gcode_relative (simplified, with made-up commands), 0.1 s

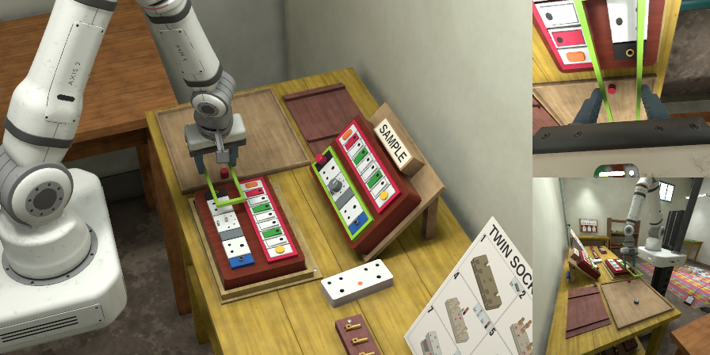R 401 195 92, 0 28 -96, -100 0 0, 56. Base. Camera 177 -1162 1225, 18 74 -65, 96 -28 -6

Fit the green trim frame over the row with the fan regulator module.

G91 G1 X-4.8 Y-24.4 Z-0.2 A0.0 B0.0 C0.0 S49.9
